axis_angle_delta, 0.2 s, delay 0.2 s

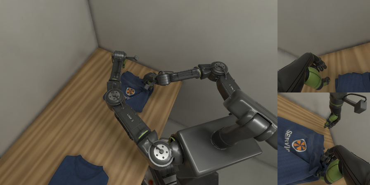R 507 89 99, 0 0 -100, 96 26 0, 34, tips 15 22 124, 21 72 125, 4 72 125, -12 72 122, -28 74 109. L 717 208 110, 0 0 -100, -96 29 0, 25, tips 15 -27 125, 21 -67 126, 4 -67 125, -13 -68 122, -28 -70 109. Base. Camera -4 356 984, 46 -19 -87, -28 -96 5

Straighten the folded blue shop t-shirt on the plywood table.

right position: -1.5 1.0 -2.4; rotation: -0.02 0.01 -1.00 6.5; gripper: 3.4; thumb: 0.0 0.0 0.0; index: 0.0 0.0 0.0; middle: 0.0 0.0 0.0; ring: 0.0 0.0 0.0; little: 0.0 0.0 0.0
left position: 0.6 0.3 -0.1; rotation: 0.06 -0.15 0.99 2.3; thumb: 0.0 0.1 0.0; index: 0.0 0.0 0.0; middle: 0.0 0.0 0.0; ring: 0.0 0.0 0.0; little: 0.0 0.0 0.0
base: 0.0 0.0 0.0
